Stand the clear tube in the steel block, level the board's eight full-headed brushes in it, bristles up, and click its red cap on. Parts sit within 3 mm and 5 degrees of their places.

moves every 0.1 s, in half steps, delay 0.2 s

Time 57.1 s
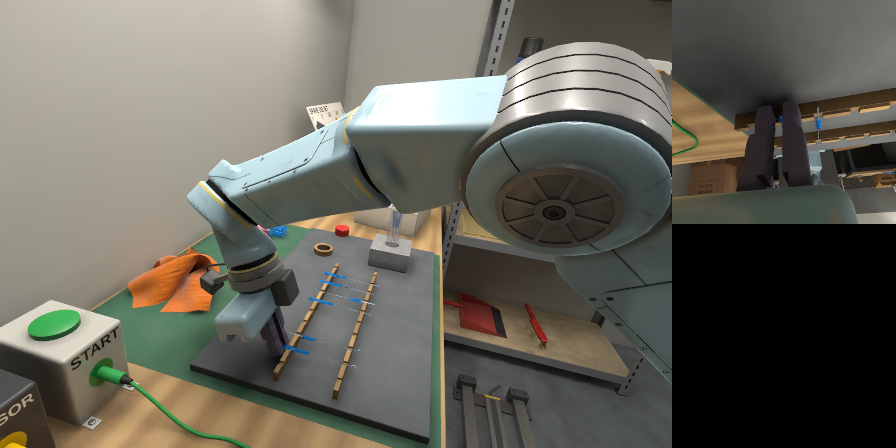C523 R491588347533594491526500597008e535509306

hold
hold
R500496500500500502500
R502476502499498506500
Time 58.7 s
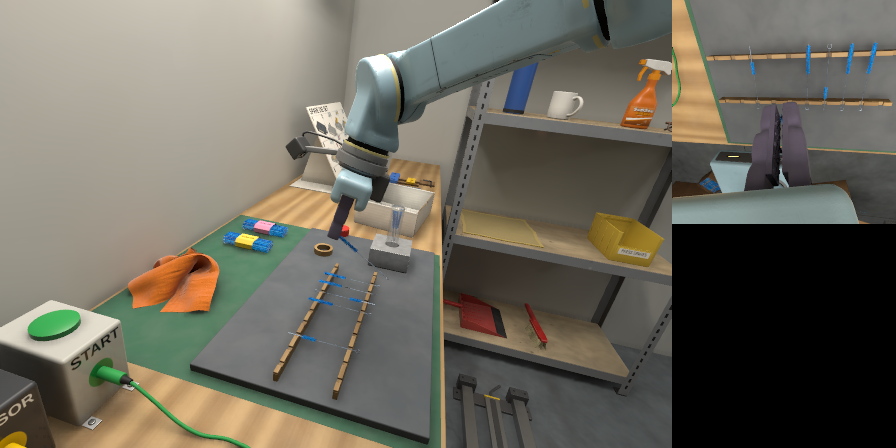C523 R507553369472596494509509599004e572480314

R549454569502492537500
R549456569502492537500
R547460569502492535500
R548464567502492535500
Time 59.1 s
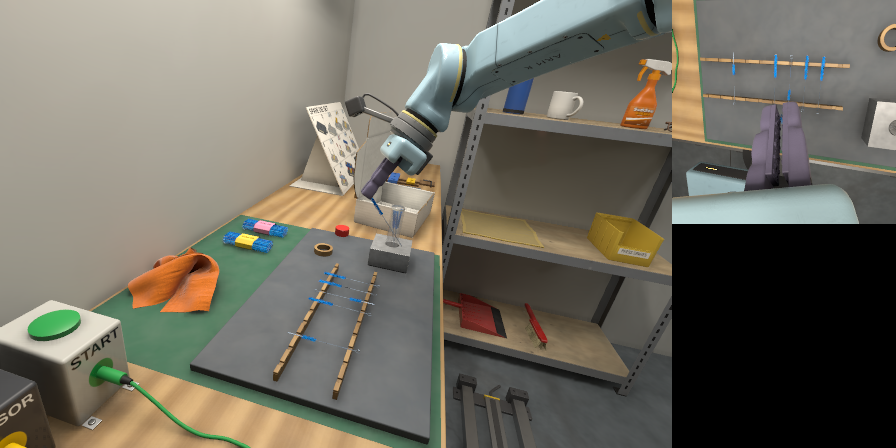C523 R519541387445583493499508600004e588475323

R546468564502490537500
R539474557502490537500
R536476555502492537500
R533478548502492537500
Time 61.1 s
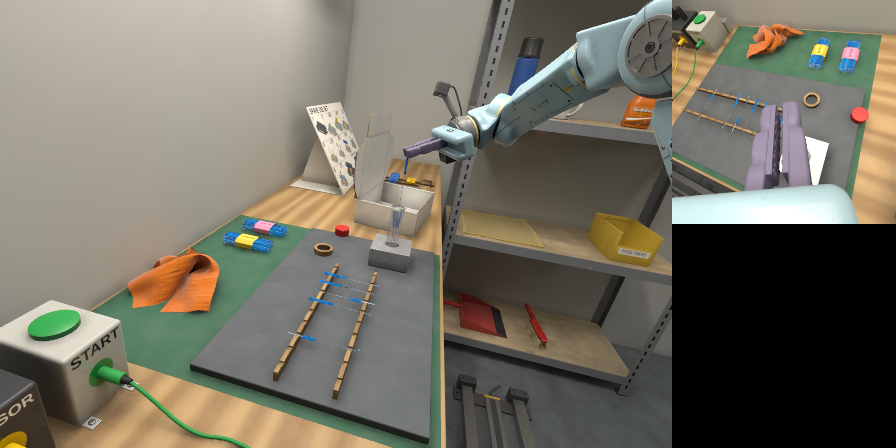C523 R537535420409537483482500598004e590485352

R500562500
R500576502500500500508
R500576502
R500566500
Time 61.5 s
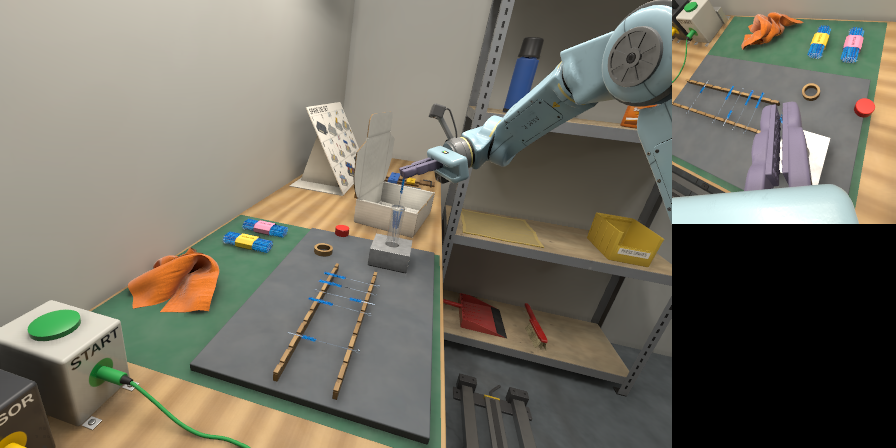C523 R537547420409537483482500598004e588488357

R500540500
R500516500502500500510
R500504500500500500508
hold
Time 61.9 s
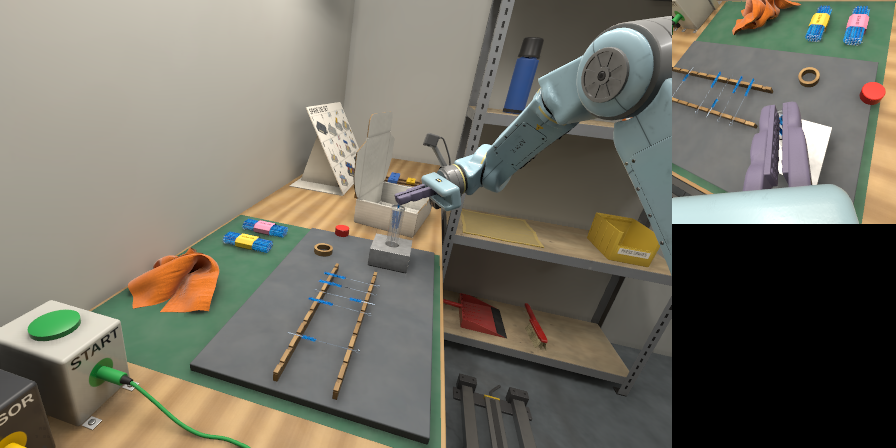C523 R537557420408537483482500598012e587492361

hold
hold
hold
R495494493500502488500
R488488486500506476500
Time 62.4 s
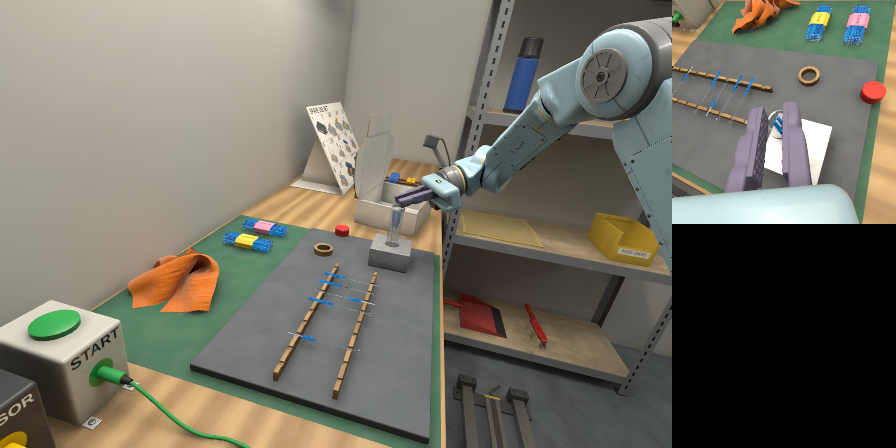C523 R537557420408537483482500598014e587492361

R482488477499508469500
R480494474497508467500
R474498471498508465500
R471500469500508465500
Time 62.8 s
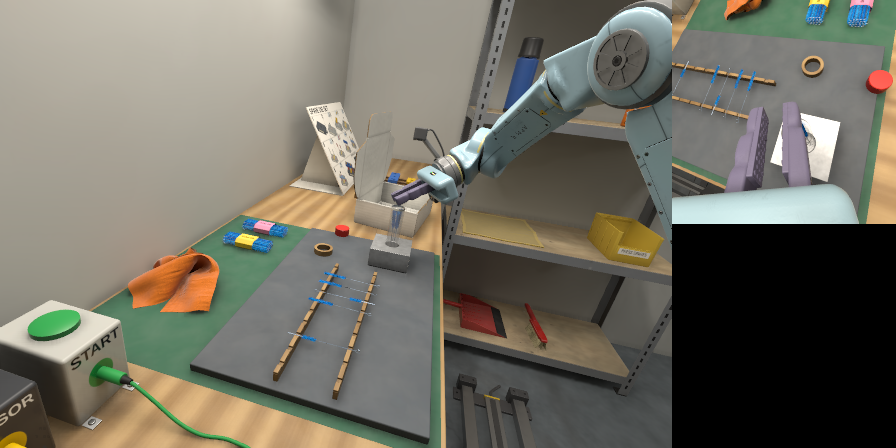C523 R534555416418556487488505599014e583487351

R467504464500508465500
R466508460498508465500
R462510457498508463500
R461512455498508463500
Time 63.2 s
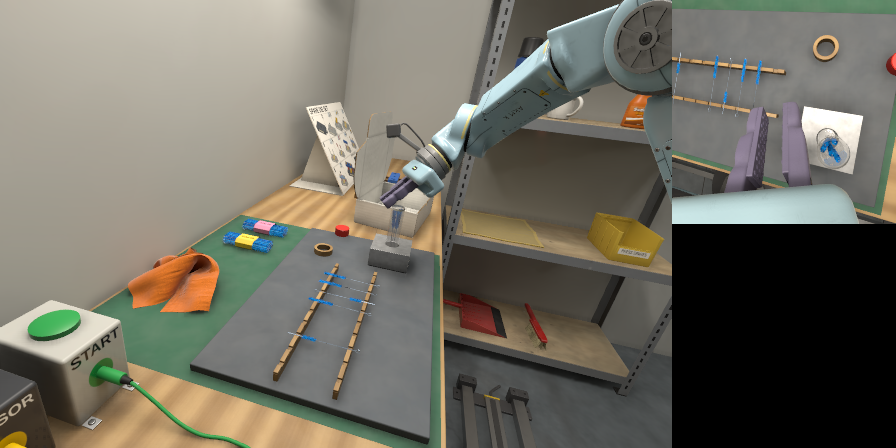C523 R527556408435575491495508600014e577484339

R461516455498508465500
R459520453498508465500
R461522453498508465500
R459524453498508463500
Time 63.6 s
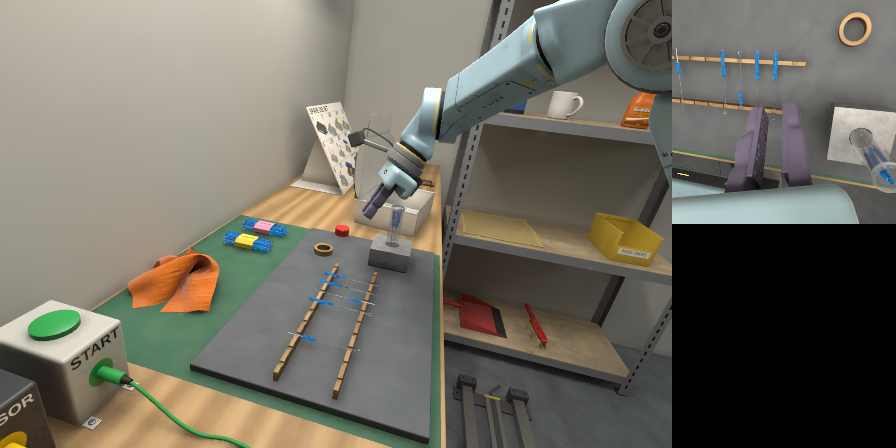C523 R518559398457590493503509600014e569485330

R459526455498508463500
R462528457498508465500
R466530460498508465500
R464534460498508463500
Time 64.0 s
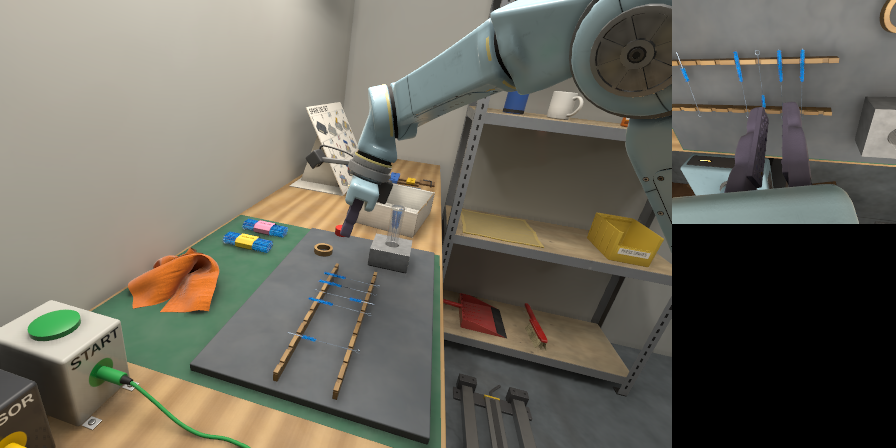C523 R510565388483598494512508599014e557490323

R467536464500508464500
R473534467500508465500
R476536472498508465500
R482538477498508465500
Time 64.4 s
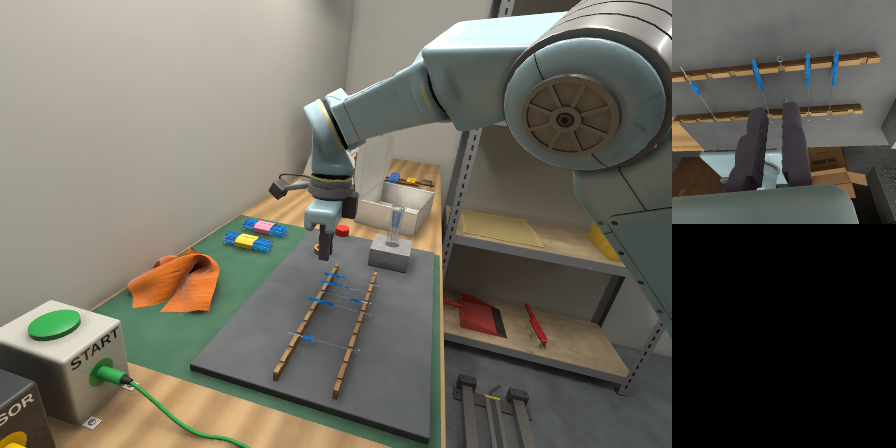C523 R503572380510599494520504598014e544501318

R485540481499508471500
R490536486500506478500
R495524495498502488500
R498508500499500496500
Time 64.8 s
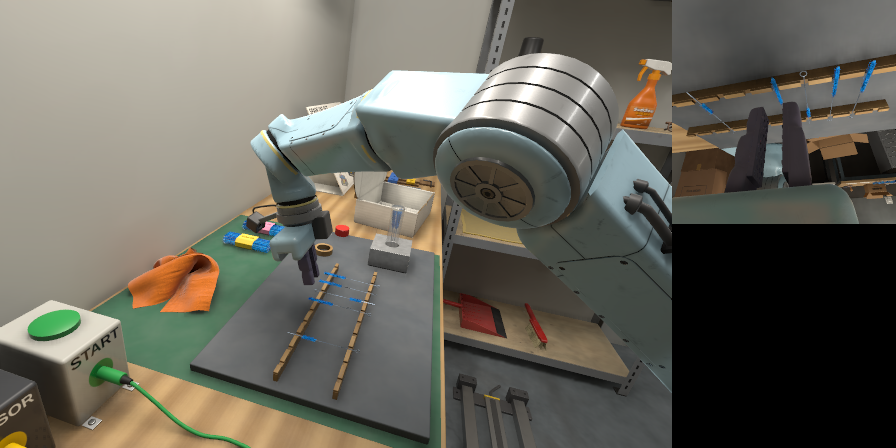C523 R499581376531595492526500597014e534512318

hold
hold
R500514498
R500530498
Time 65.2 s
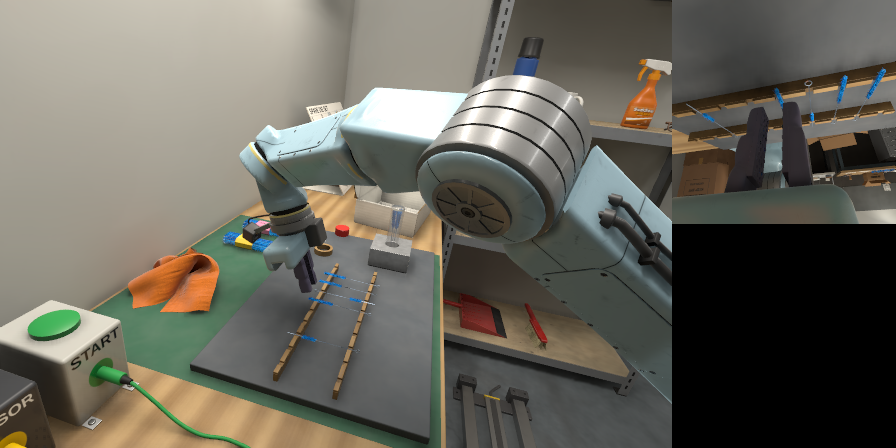C523 R499582375533594491526500597014e533514319

R500532498
R500522498500500500496
R498512498
R499508496
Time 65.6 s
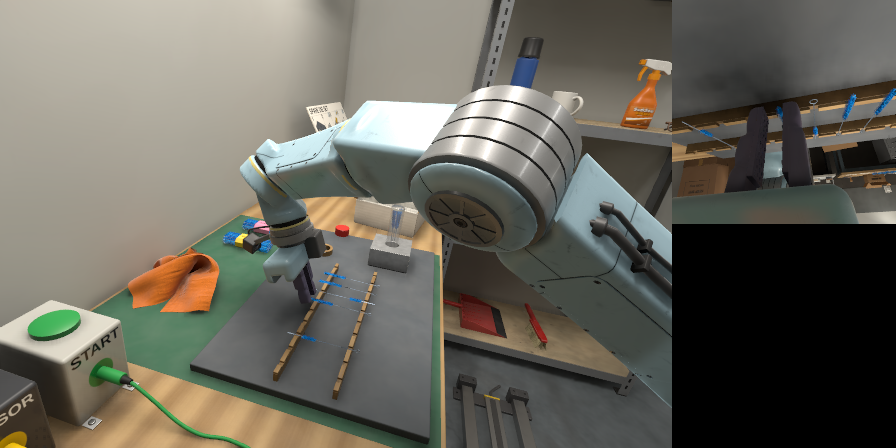C523 R499587375533594491526500597014e532515318

hold
hold
hold
R500500500500500500490
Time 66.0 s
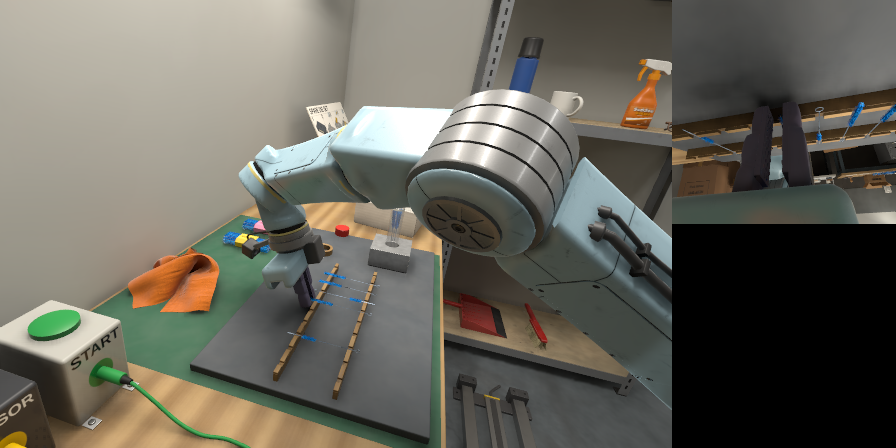C523 R499588374533594491526500597010e531516318

hold
hold
hold
hold
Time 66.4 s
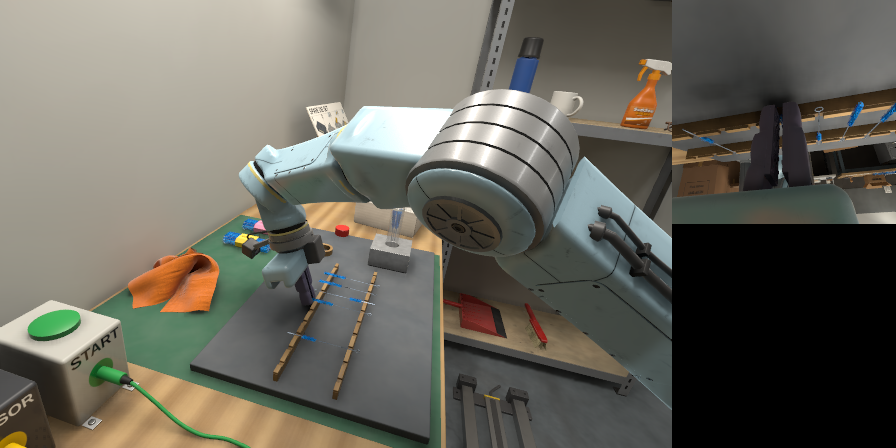C523 R499588374533594491526500597004e531516318

hold
R500488502500500502500
R502466502501498508500
R507446505501496518500
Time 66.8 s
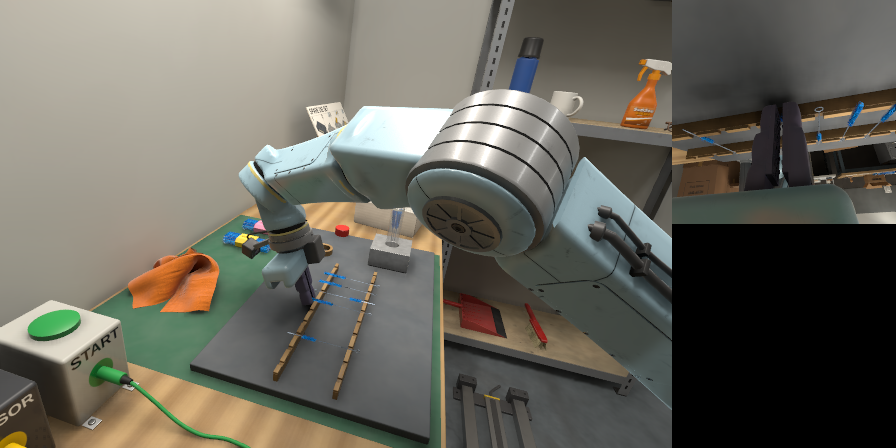C523 R499588375533594491526500597004e532516318

R511434510501494529500
R515432517502494535500
R521432520502492537500
R524434524500492536500
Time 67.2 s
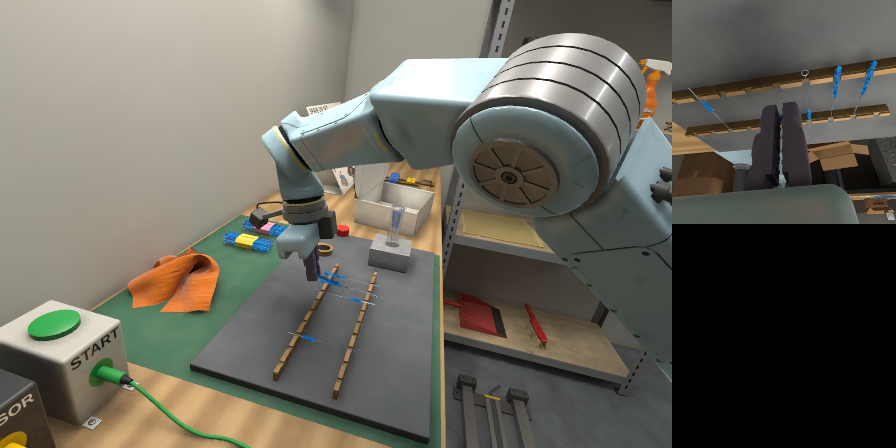C523 R501574377514599493522504598004e542503317

R528438529500492535500
R533440532502492535500
R535442534502492537500
R537444534502492537500
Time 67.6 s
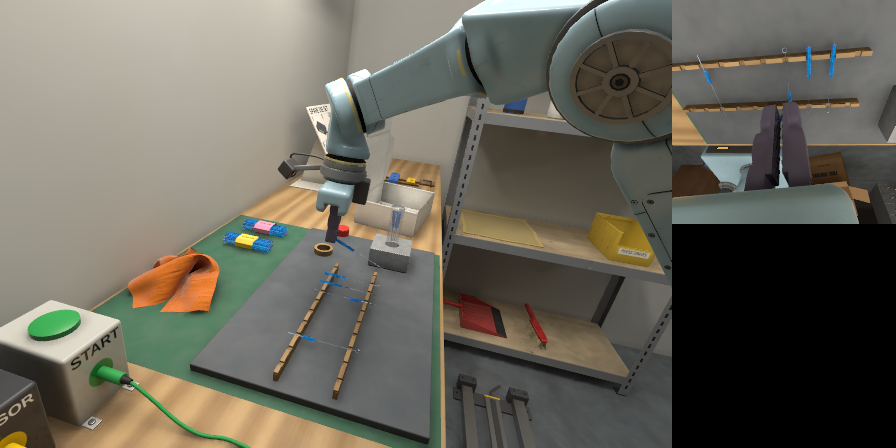C523 R507560383487599494514508599004e557489319

R539448537502492535500
R540448539502492537500
R542452541500492536500
R542456539500492536500
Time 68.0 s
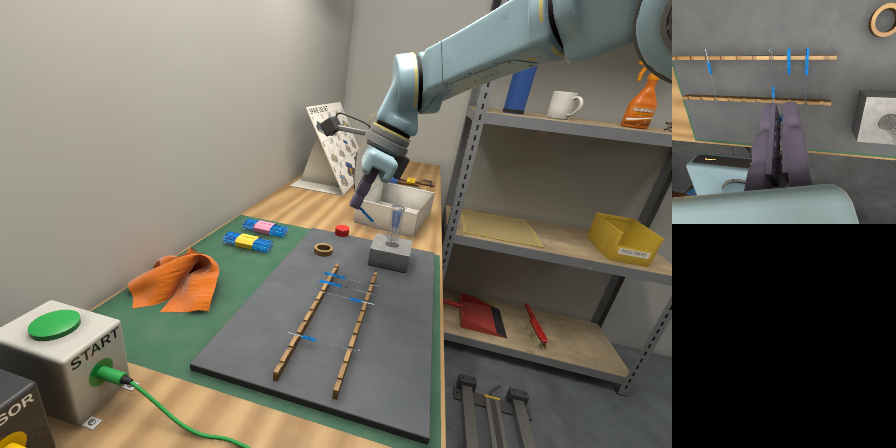C523 R516548391460592494505509599004e572481323

R540460539502492535500
R540462539502492537500
R539466537502492537500
R535470534502492535500
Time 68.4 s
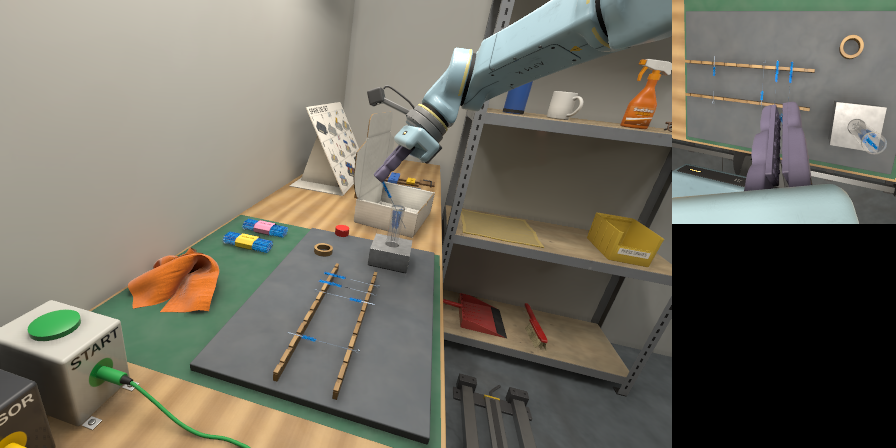C523 R525539400437577491497508600004e583478329

R533474532502492535500
R530480529502492537500
R526484525500492536500
R523486522500492535500
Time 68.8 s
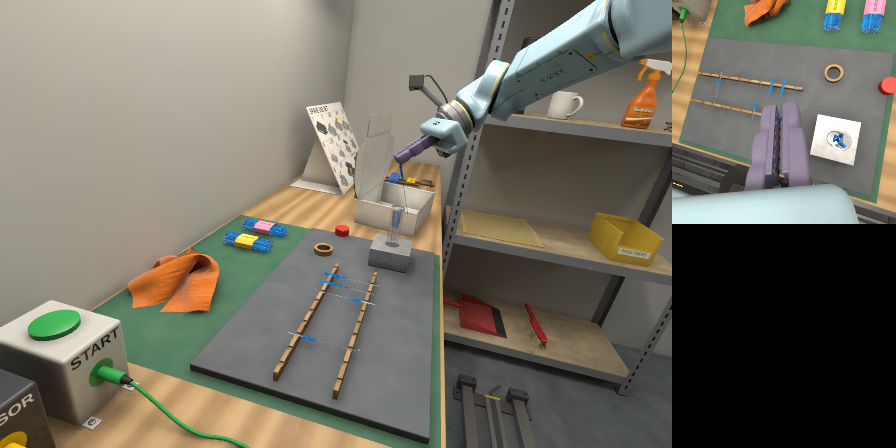C523 R532533407419557488489505599004e588479336

R519492519501492531500
R512496512502496523500
R505498505
R500500500
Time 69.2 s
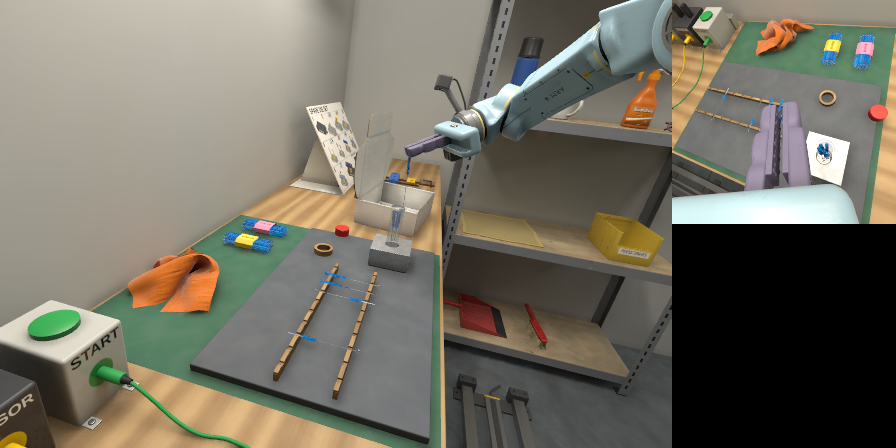C523 R537531411409538484483501599004e590481343

hold
hold
hold
R499502528500498500500
R499502553
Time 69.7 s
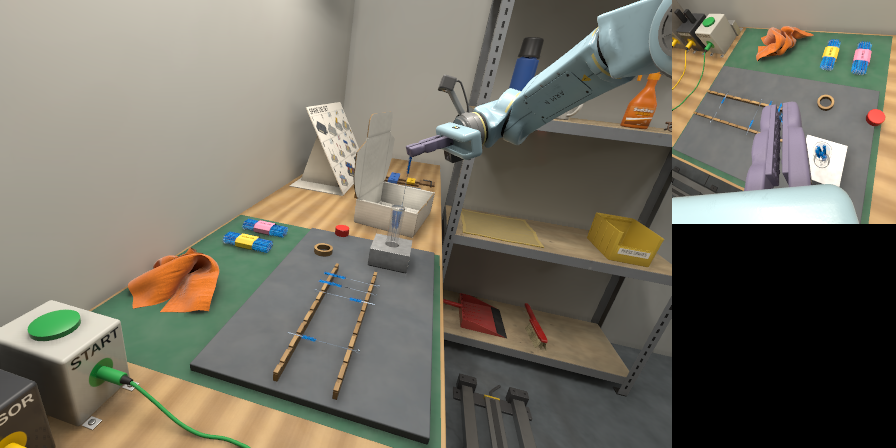C523 R537531411409537484483501599004e590481343

R498508546
R500510524
R498516510
R499522504
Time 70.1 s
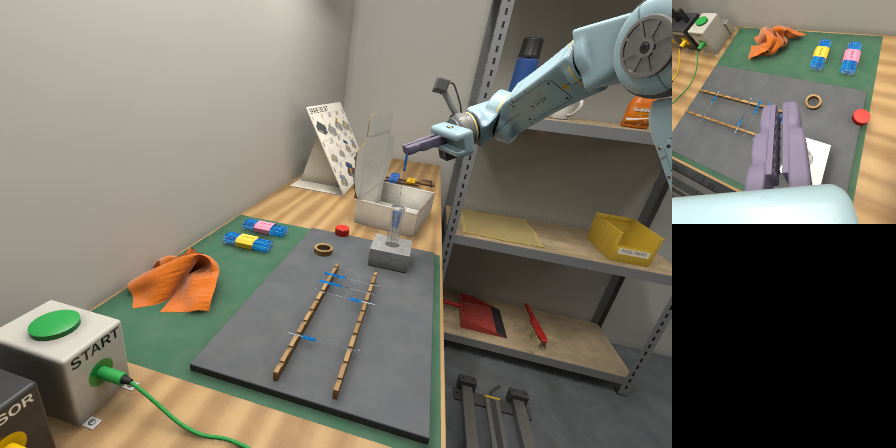C523 R536532420409537483482501598004e588485351

R500532500
R500544500
R500562500
R500576498502500500508
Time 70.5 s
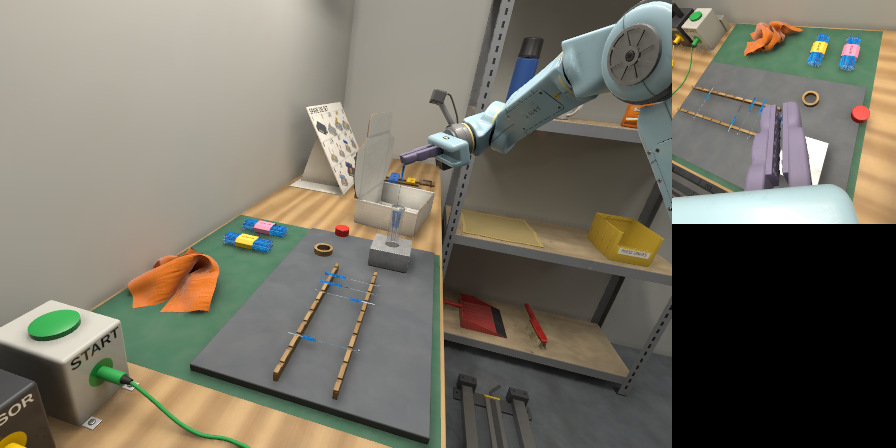C523 R536539421409537483482501598004e586487354

R498576498e478522523
R498566498
R498540498500500498500
R502516500500500498510
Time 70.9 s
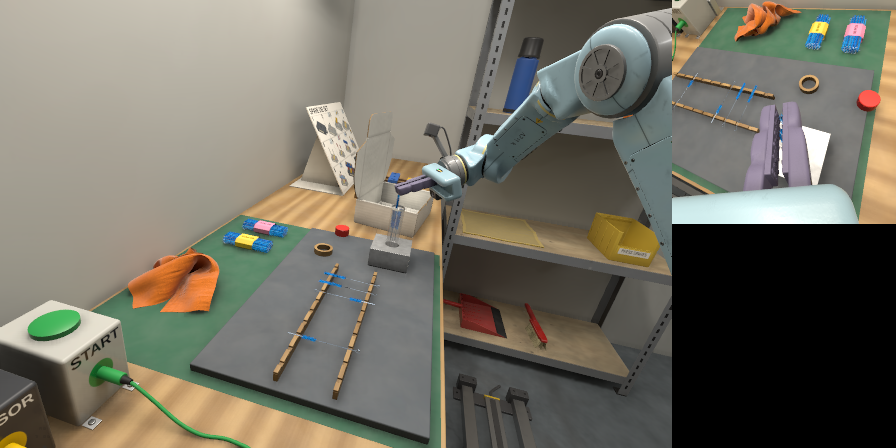C523 R536555420408537484482500598005e583492359

R500504500500500500508
hold
hold
hold
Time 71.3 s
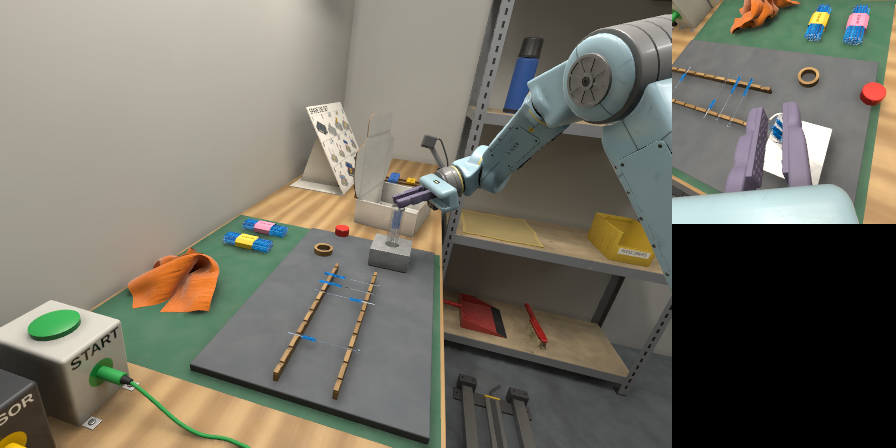C523 R536558420409537484482500598014e582492360

hold
R495482495500504490500
R489466490500506478500
R487462484499506469500
R483468483498508465500
R477474480498508465500
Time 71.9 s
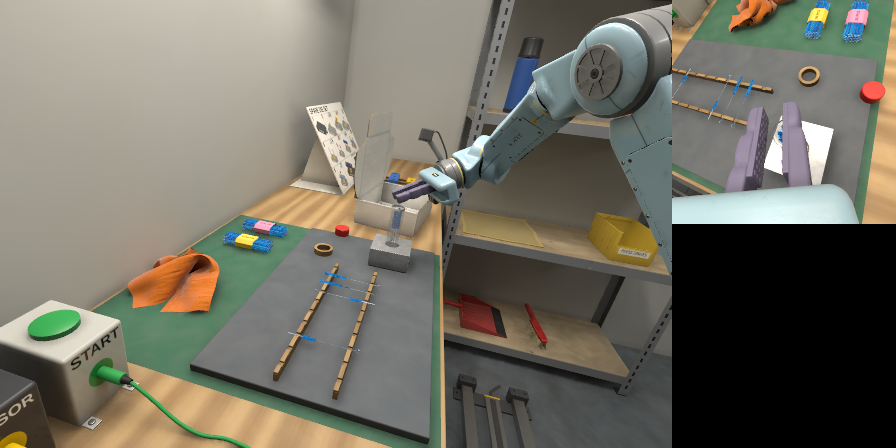C523 R535553419413547486485502599014e581488352

R473480477498508465500
R472490475498508463500
R468492470498508463500
R468500470498508463500
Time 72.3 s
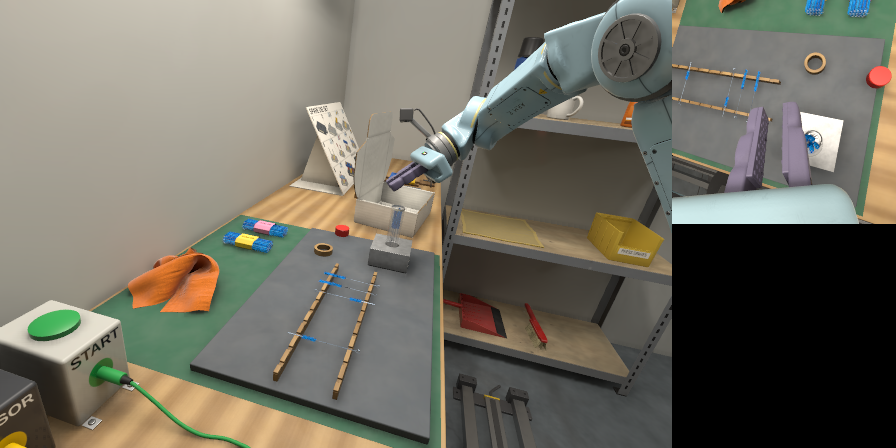C523 R530548414428568490492506600014e576485341

R468506470498508465500
R463512467498510463500
R463516467498510463500
R465522468498508465500
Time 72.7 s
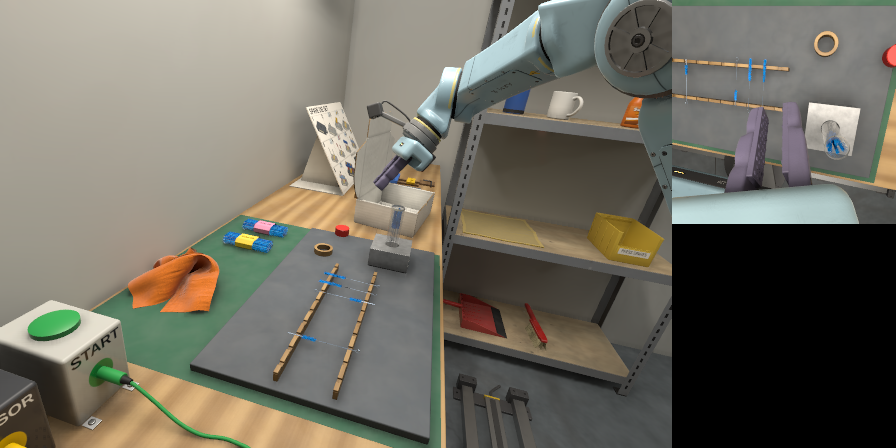C523 R522548407449586493501509600014e568486333

R465528468498508463500
R465532468498508463500
R466536470498508463500
R468542472498508465500
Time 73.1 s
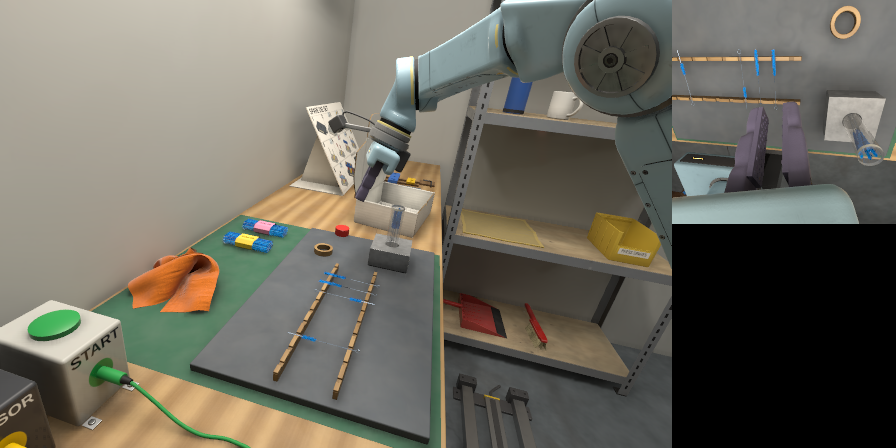C523 R516552401471595494509509599014e560489329

R470546473498508465500
R474550475498508463500
R475554478498508463500
R479558482500508465500
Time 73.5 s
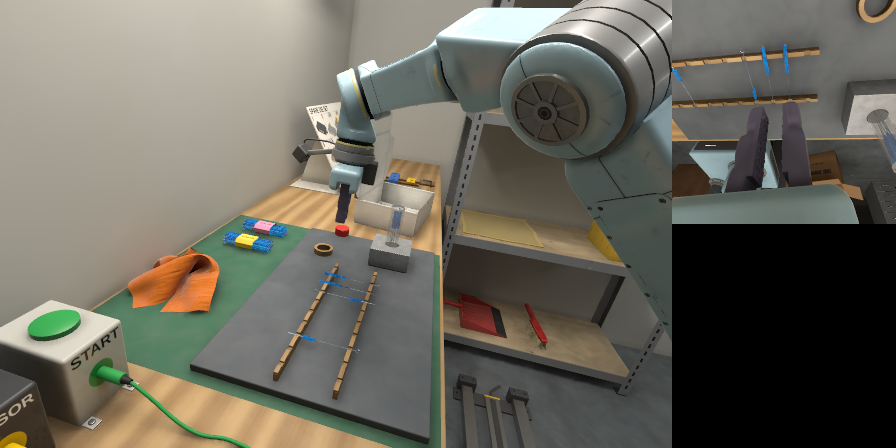C523 R509561395497600494517506598014e548499326

R483562483500508465500
R488564488499506471500
R493558493497504479500
R496534497
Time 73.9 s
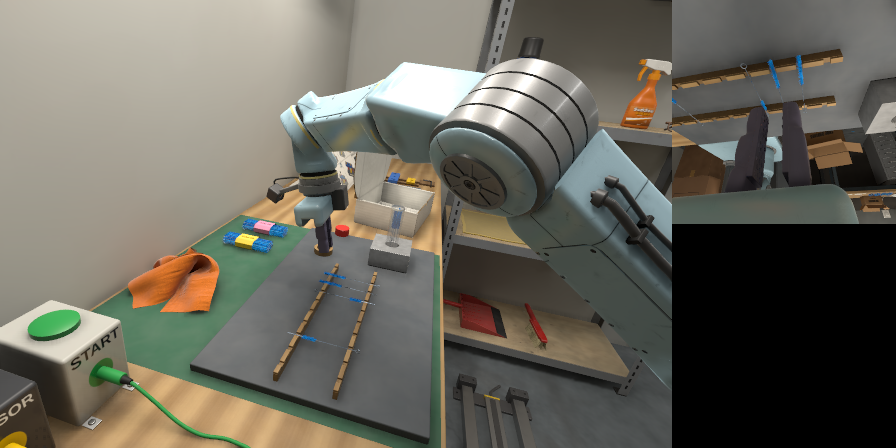C523 R504574390524597493524501597014e536512326

hold
hold
R500500500500500500500
R500502500
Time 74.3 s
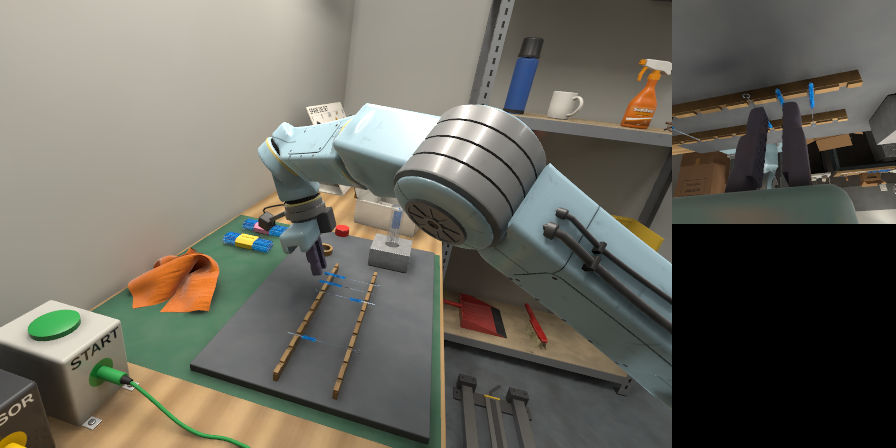C523 R503582389533594491526500597014e531519327

R500514500
R502528500
R502530498
R500522498500500500496
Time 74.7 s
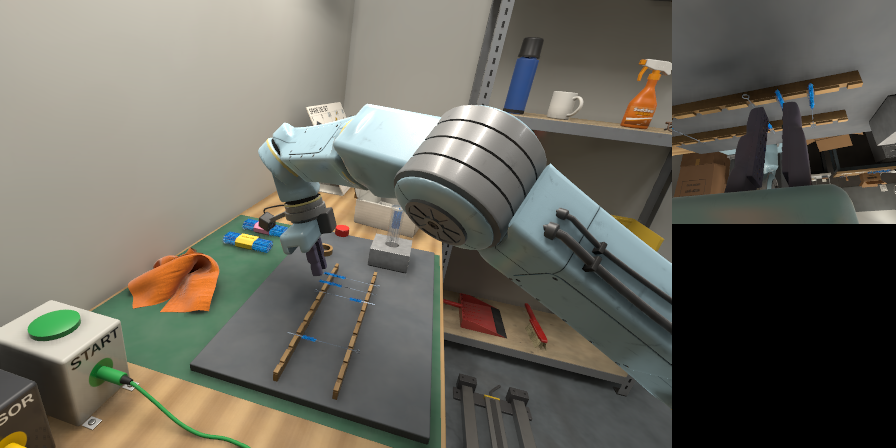C523 R503584389533594491526500597014e531520327

R498512498
R499506496
hold
hold
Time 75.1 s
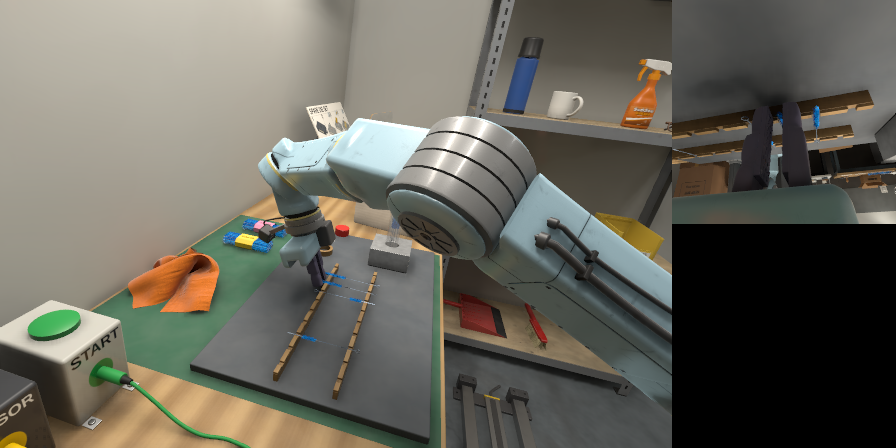C523 R503588389533594491526500597010e530522326

R500500500500500500490
hold
hold
hold
